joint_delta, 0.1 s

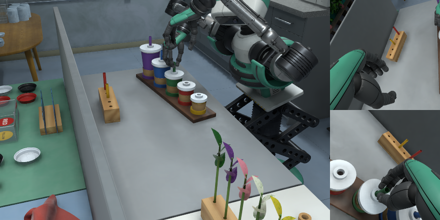R joints 134 53 -84 137 -95 82 -107, 425 -66 936, -2 5 -100, 97 25 -1, 7, tips 15 35 124, 21 57 125, 4 58 125, -12 52 121, -27 54 110. L joints 150 60 -86 96 117 -87 1, 499 204 1112, 1 0 -100, -71 70 0, 44, tips 15 -17 124, 21 -76 126, 4 -76 125, -12 -77 122, -28 -79 110. Torso joints 101. Base. Camera 922 1284 1495, -28 -83 -48, -95 32 0

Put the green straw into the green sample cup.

R502501503498505502497505t500497500i500502500m500503500r500502500l500502500 L500500500500500500500499t500501500i500500500m500500500r500500500l500500500 B500500500
